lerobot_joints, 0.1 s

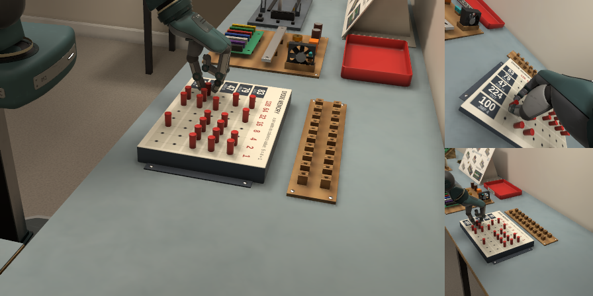R joints 8 4 136 4 0, 490 -45 51, 0 0 -100, 99 -14 0, 3, tips 16 33 124, 16 58 126, 6 45 63. Torso joints 485. Camera 631 -936 447, -11 86 -51, 99 15 4
{"j1.pos": 7.9, "j2.pos": 3.8, "j3.pos": 135.6, "j4.pos": 3.7, "j5.pos": -0.1, "grip.pos": 4, "thumb_x.pos": 16.3, "thumb_y.pos": 33.3, "thumb_z.pos": 124.0, "index_x.pos": 15.8, "index_y.pos": 58.2, "index_z.pos": 125.6, "middle_x.pos": 6.2, "middle_y.pos": 45.3, "middle_z.pos": 63.1, "t1.pos": 484.8}

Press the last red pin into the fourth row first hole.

{"j1.pos": 7.9, "j2.pos": 0.9, "j3.pos": 134.5, "j4.pos": 7.5, "j5.pos": -0.1, "grip.pos": 27, "thumb_x.pos": 15.3, "thumb_y.pos": 14.3, "thumb_z.pos": 124.0, "index_x.pos": 14.8, "index_y.pos": 76.3, "index_z.pos": 125.6, "middle_x.pos": 6.2, "middle_y.pos": 44.3, "middle_z.pos": 69.1, "t1.pos": 485.0}
